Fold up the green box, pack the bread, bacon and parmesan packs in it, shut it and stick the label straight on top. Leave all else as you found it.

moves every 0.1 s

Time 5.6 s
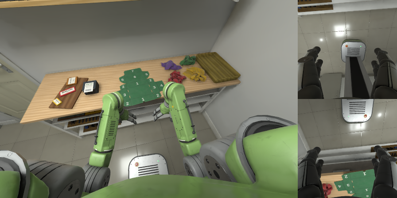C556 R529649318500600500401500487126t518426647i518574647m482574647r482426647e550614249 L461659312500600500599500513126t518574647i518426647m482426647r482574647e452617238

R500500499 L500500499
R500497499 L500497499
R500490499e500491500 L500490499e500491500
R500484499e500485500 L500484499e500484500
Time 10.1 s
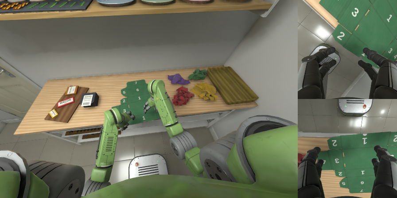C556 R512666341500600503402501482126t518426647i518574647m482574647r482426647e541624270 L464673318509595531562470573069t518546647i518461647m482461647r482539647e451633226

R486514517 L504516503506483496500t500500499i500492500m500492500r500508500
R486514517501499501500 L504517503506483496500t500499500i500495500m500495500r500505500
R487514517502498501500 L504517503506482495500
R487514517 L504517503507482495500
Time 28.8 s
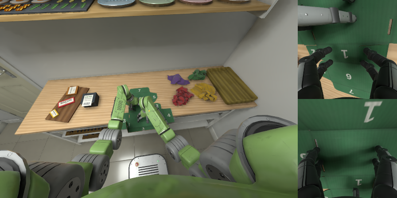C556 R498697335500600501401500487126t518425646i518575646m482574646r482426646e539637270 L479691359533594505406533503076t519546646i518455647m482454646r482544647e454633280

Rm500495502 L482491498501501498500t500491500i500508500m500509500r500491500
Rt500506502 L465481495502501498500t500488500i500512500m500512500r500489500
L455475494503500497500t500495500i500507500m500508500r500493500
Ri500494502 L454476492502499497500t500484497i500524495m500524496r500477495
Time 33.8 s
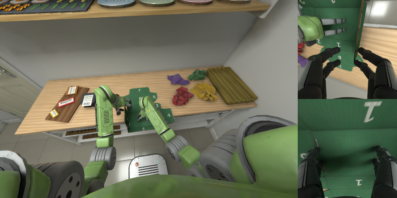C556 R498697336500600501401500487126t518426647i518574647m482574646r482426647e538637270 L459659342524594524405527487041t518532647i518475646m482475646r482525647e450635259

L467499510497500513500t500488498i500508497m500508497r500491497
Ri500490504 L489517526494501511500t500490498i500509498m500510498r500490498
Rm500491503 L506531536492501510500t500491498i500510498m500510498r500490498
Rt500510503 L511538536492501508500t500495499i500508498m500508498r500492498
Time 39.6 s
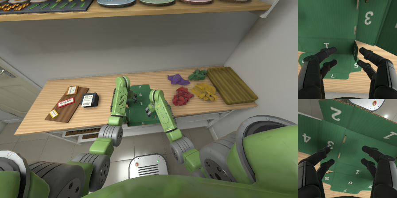C556 R513683344496599511412502453071t518453647i518539647m482540647r482461646e544634266 L464676365501599513401503488060t519539647i518463647m482462646r482537647e456629281

R532486493504481496500t500502499i500506500m500506500r500493500e506495490 L528500484499500502500t500518500i500481500m500481500r500519500e511502491
R532487492504481496500 L523501480t500518500i500481500m500481500r500519500
R530489489505481496500 L519503474499500501500t500515500i500482500m500482500r500519500
R526492485506482495500 L514504471498500500500t500515500i500482499m500482499r500518499
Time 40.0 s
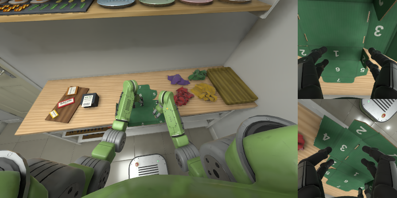C556 R526679340497599517428509431074t518455646i518545647m482545647r482455647e548634257 L474678356498599511401500488106t519562647i518439647m482439647r482561647e460632275

R521496482507482495500 L511506470498500500500t500512499i500487499r500513499
R517500479507482495500 L508511474497500500500t500508500m500493500
R516503477507482495500 L507516480497500499500i500497500r500503500
R515504476508483496500 L504523488496500499500
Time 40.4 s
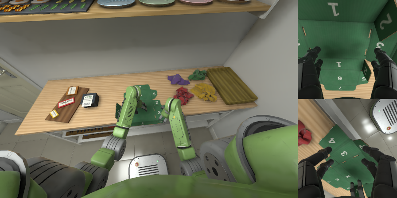C556 R535678333498597526450521416074t518455646i518545647m482545647r482455646e551634243 L478682347499600508401500488126t519574647i518426646m482426646r482574646e460635269

R514504476508483496500 L502529494496500499500
R513506477507483494500 L500531498496500499500
R511509479507483492500 L499532499496500499500
R504519486507483493500e504503473 L499528499497500500500e500503503
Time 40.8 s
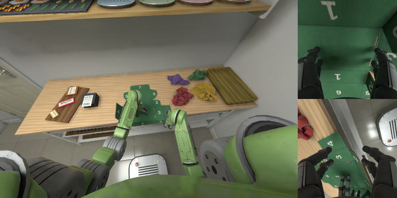C556 R540681324498593536474534410074t518455646i518545647m482545647r482455646e553633226 L479695345500600502401500488126t519574647i518426646m482426647r482574646e460637269

R497526493506483495500e503507481 L500521499498500500500
R496519498504489498500e501506491 L500512499e500503502
R498508499 L499512498e500500499
Lt499498500e499500498
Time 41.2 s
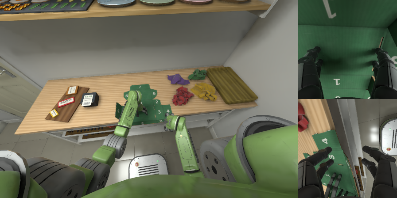C556 R539686324496591541490540409074t518455646i518545647m482545647r482455646e554633223 L479697347500600501401500488126t519576646i518426646m482426647r482575646e460636273

Lr500498501
Lt499497501
R500500502
R500500503 Lt499496502r500497502
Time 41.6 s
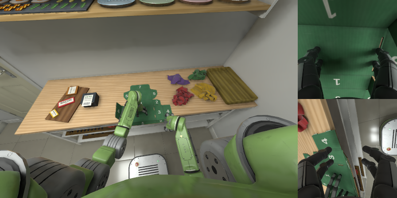C556 R539687324496591541490540409074t518455646i518545647m482545647r482455646e554633223 L479697347500600501401500488126t519576646i518426646m482426647r482575646e460636272

R500500504
R500500504 Lt499495502
Lr500496501
Lm500499499
Lt499495502
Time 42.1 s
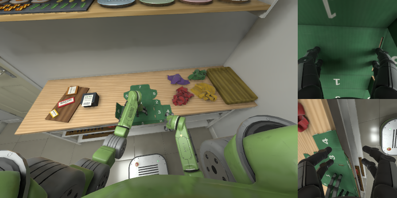C556 R539687324496591541490540409074t518455646i518545647m482545647r482455646e554633223 L479697347500600501401500488126t519575646i518426646m482426647r482575646e460636272

R499502506499500500500
R496505520497501501500 Lt499494502i500500501r500496502
R495506533495503502500
R497503540489506503500 Lm500500501r500496502
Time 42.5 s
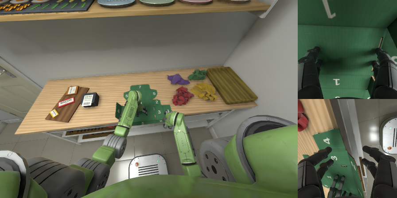C556 R538688331495593538488537408074t518455646i518545647m482545647r482455646e553636232 L479697347500600500401500488126t519575646i518425647m482425646r482574646e460636273

R498499541485508504500
R497498542485507505500 Li500501500
R492500541487506505500 Lt499494502
R484501536490505504500m500498500 Lm500501500
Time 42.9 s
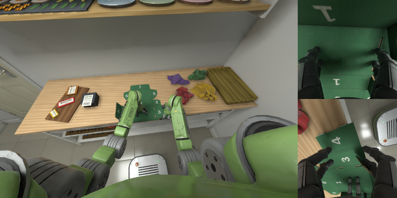C556 R537688346491598519477517404074t518455646i518545647m482548647r482455646e549637259 L479697346500600500401500488126t519575646i518425646m482425647r482575646e460636272

R476501528492504503500m500497500
R468500515494501502500m500496500 Lt499494503i500502501r500495502
R464497502495497501500 Lt499493503
R465497488497493500500m500497500
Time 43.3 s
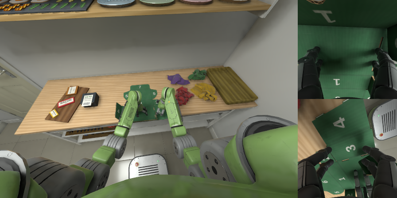C556 R526688353489599510474507404074t518455646i518545647m482546647r482455646e546634272 L479697346500600500401500488126t519575646i518426646m482426646r482575646e460636272

R469499479499489500500
R474504472501485500500 Lm500501501
R480506472502485499500m500501500 Lr500494502
R490505482501491500500
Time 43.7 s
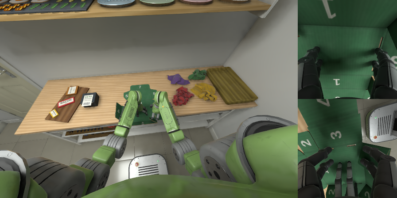C556 R513689342489599508494507400074t518455646i518545647m482542646r482455646e545635265 L479697346500600500401500488126t519575647i518425646m482425646r482574647e460636272

R497502495m500503500 Lt498493503
Rm500504500 Lm500502501
Li500503501
Rm500504500 Lt499492502
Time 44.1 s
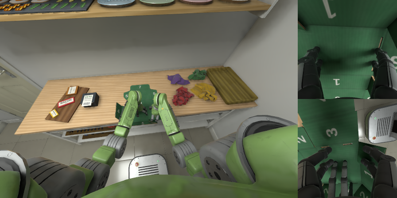C556 R513689340488599508496508400074t518455646i518545647m482544647r482455646e545636264 L479697346500600500401500487126t518575647i518425646m482425647r482574647e460636272

hold
R500501501
R500502501m500503500
Rm500503500 Lm500503501
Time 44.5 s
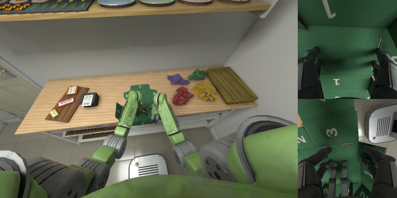C556 R513689340488599508496508400074t518455646i518545647m482545647r482455646e546636264 L479697346500600500401500487126t518574646i518425646m482425647r482574646e460636272

hold
hold
R509498510498507501500 L501503494i500504502
R517496519496515503500 L503495488
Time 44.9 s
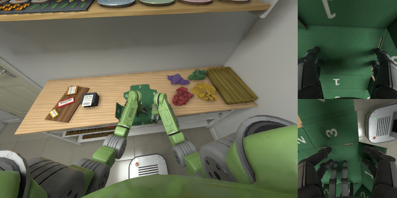C556 R513689341488599508495507400074t518455646i518545647m482546647r482455646e545636265 L479697346500600500401500487126t518574646i518425646m482425646r482574647e460636271

R521494524496518505500 L507494478m500503501
R521494521496518505500m500499500 L510497471500501500500i500501500m500501500r500499500
R521493519496519505500 L510499469t501505499i500498499m500499500r500503499
R521493516496519504500m500498500 L507500471500501499500t501507498r500504499
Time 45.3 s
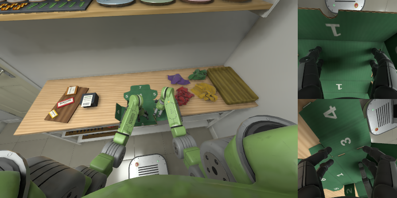C556 R522687349482598505467498406074t518455646i518545647m482547647r482455646e546634270 L482695334499600500401499488123t517568649i518428648m482428647r482570648e459638260

R520494508496517505500 L505500471500500499500i500498499r500504499
R517497497495516505500 L505501469
R514500490493515506500 L505502466499499500500
R510501489492514507500 L504501470500498500500
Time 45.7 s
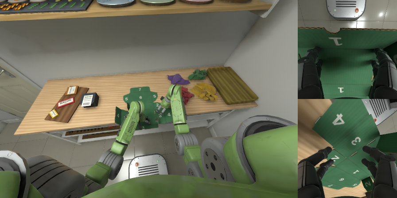C556 R529685351477597503448490415074t518455646i518545647m482546647r482455646e549634272 L485696324500600500401500488126t518574647i518426647m482426647r482574647e457640250

R506503498492514508500 L497500494
R503504510491515508500 L490500521
R502504518491515508500 L487501534501500500500
R501504518491514507500 L489504531
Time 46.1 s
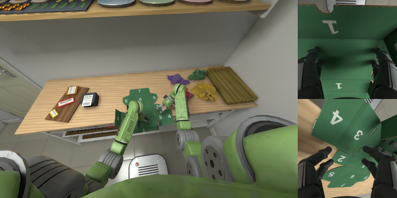C556 R531687354464593496432471433074t518455646i518545647m482546647r482455646e551633279 L482696327500600501401500487126t518574647i518426646m482426647r482574647e457640254

R500503510494509505500 L494509518500500500500
R500500502 L497512505499500500500m500500499
L498512497
hold
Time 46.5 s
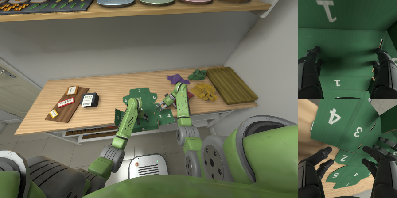C556 R531687356459591495428464440074t518455646i518545647m482546647r482455646e551633283 L480697333500600501401500486126t519575646i518426646m482426646r482576646e458640259

L498512498499501500500r500498500
Lt500498501r500497501
Lt500497501m500500501
hold
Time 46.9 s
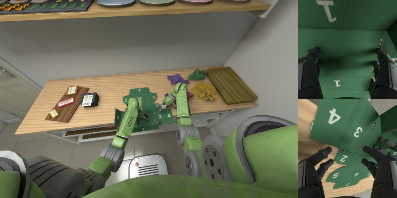C556 R531687356459591495428465440074t518455646i518545647m482546647r482455646e551633283 L481697333500600501401500486126t519575646i518426646m482426646r482576646e458640259

Lt499497501i500500501
R499500501 Lm500501501r500496502
R499500501
Lt499496502
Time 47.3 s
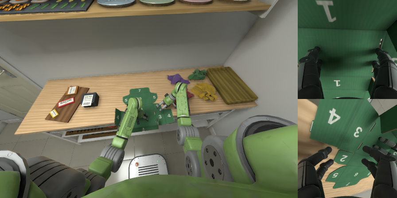C556 R531687357459591495428465440074t518455646i518545647m482546647r482455646e551633284 L480697333500600501401500486126t519575646i518425647m482425647r482575646e458640259

Li500501500
hold
R498503502 L498512497503501501500
R497507504 L498513496510501501500m500502500r500495501
R496509505 L499514495515501502500t499496501r500496501
R495510505 L499514496517501502500
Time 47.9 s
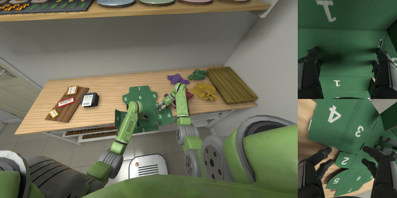C556 R530689358459591494429464440074t518455646i518545647m482546647r482455646e551633285 L480697332498599514401500486126t519575647i518425646m482425646r482574646e456642252

R493509504 L499514496516501502500i500502501r500496502
R490507503500501500500 L498513498512501502500t499495502m500503502
R487503503 L498513499508501501500r500495503
R486498501 L499512500504501500500i500503501
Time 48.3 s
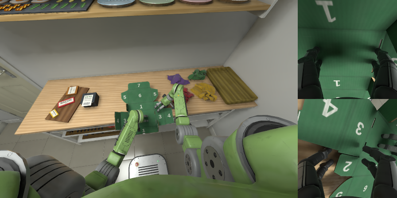C556 R527692359459591495428465440074t518455646i518545647m482546647r482455646e550634286 L480697332496595531401500486126t518574646i518425646m482425646r482574646e453644242

R487491500500501500500 Lm500504502
R489484500499502499500 L498512501497501500500r500495502
R487479500498505498500 L498512502493501499500
R481478500496508498500 L498511502489501498500t499495502i500503502
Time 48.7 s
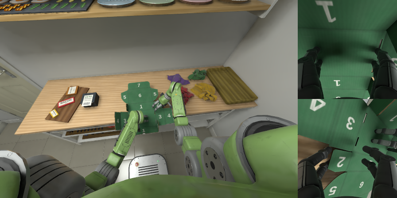C556 R521686358461592496425465443074t518455646i518545647m482546647r482453646e548633284 L481697332496595531401500486126t518575646i518425646m482425646r482575647e453644242

R474482502496509498500 L498511503485501498500
R468489504496509498500r500502500 L498511503484501498500i500503502m500504502
R465497506496508498500 L498511502484501498500r500494502
R465505506497508498500r500503500 L498511501486501498500i500503501m500504501
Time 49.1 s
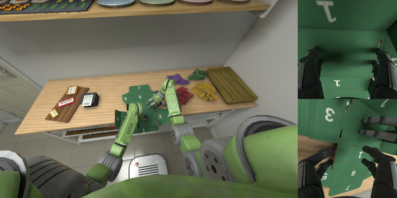C556 R509680358463593495417465456074t518455646i518545647m482546647r482453646e544632286 L481697333498599513401500486126t518574646i518426647m482425647r482575647e456642253

R466511505497507498500r500504500 L498511501488501499500t500494502
R467515503497507498500 L498512500492501499500m500505501
R470518502498508498500 L498512499495501499500i500504501
R473522501498508499500r500504501 Lr500493502
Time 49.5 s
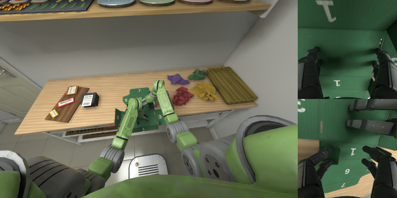C556 R496686359466594496412466466074t518455646i518545647m482546647r482454646e539632289 L480697333500600501401500486126t519574646i518425646m482425646r482575646e458640259

R480520501498507499500 Lm500505502
R490512501
Rr500499500
Rt500501501
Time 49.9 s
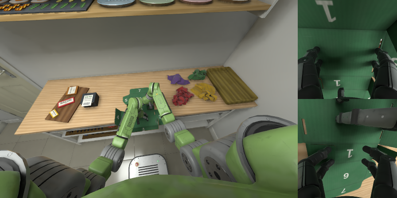C556 R491691360467594496410467473075t519454646i518545647m482546647r482457647e537632290 L480697333500600501401500486126t519574646i518425646m482426646r482574646e458640260

hold
R510496501t500506501i500495500m500494500r500506500 Li500505502m500505503
R527486503501499503500t500512500i500489500m500489500r500511500 Lr500494503
R541477505502499504500t500511500i500489500m500488500
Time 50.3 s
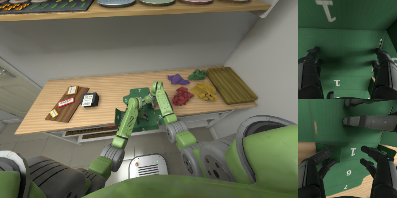C556 R498687360465594497410466472060t519462647i518539647m482539647r482463647e539632288 L481697333500600501401500486126t519574646i518426646m482425647r482574647e459640259

R546475504502500504500t500514498i500480497m500480497r500519497 L499512497t499494502m500506502
R547479502501501503500t500527492i500462487m500461487r500538486
R549487499498503502500t500532488i500456481m500457481r500543480
R550494496497504502500t500491502i500512503m500512503r500487503 Lt499493503i500505502
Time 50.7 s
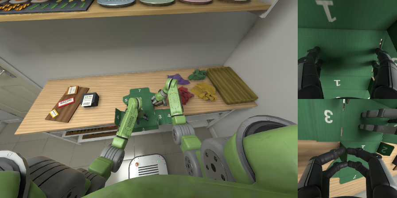C556 R518679360461592498411462474000t519490639i518502635m482506637r482495637e546632286 L481697333500600501401500486126t519575646i518426646m482426647r482574647e458640259

R551498493496504501500m500527509 Lr500493502
R547503487496504501500
R542509478496504501500
R537516471497503501500 Lm500506502
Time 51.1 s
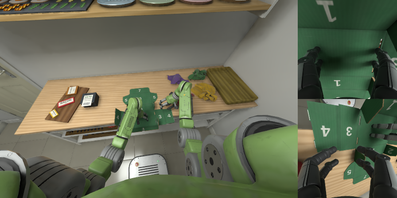C556 R536681353458591496411458481049t519467647i518532646m482532646r482468647e552633281 L480697333500600501401500486126t519575647i518426646m482426647r482574646e458640259

R535518468497503501500
R534519467497503501500 Lt499492502r500493503
R534519467497503500500
R527522473497502500500
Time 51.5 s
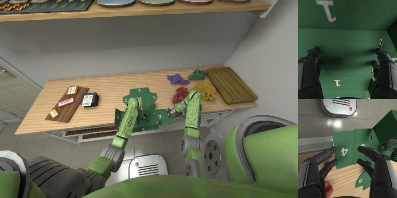C556 R551689339457590496411457487050t519467647i518533646m482533646r482467647e555636270 L480697333500600501401500486126t519574646i518426646m482426646r482574646e458640259

R516525482 Li500505503
R504526491 Lt499492503
R495524497 Lr500492503
R487517499 Li500505502
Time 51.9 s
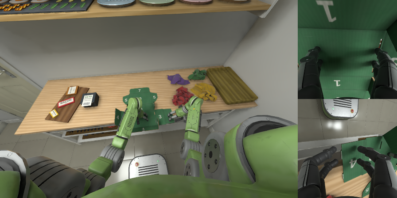C556 R552699335456590494411456487050t519467647i518533646m482533646r482467647e555638266 L480697333500600501401500486126t518574646i518426647m482426646r482574647e458640259

R482509499
R482493500501501500500
R484475503504503500500
R486463508507504499500 Li500505501m500506503
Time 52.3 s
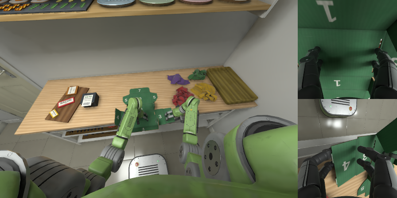C556 R546693335457590499410457488052t519465647i518533646m482533646r482467647e553639263 L480697333500600501401500486126t518574646i518426647m482426646r482574646e458640259

R485461513508503499500t500502500
R482462517508503500500
R479464519507503500500t499503500
R475467519506503500500 Lm500506502
